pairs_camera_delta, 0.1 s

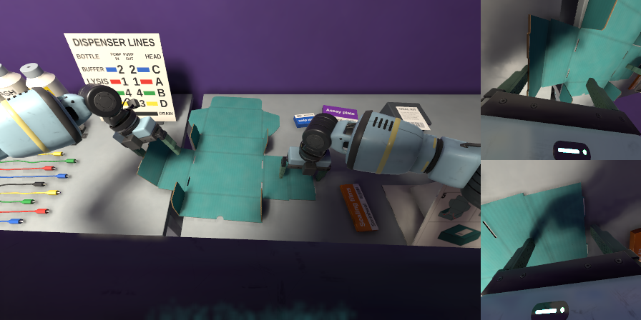R 194 52 662, 0 57 82, 100 8 -5, 109. L -239 -20 615, 38 55 74, 92 -15 -36, 106. Base. Head 2 56. Camera 590, 0 -56 -83

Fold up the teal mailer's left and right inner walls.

R: position x=-1 y=+4 z=+6 rotation rx=-0.3 ry=+1.3 rz=-0.5 grip=+1 | L: position x=+25 y=+2 z=-1 rotation rx=+0.0 ry=-1.7 rz=+1.1 grip=-14 | base forward=+0 left=+0 turn_left=+0.0
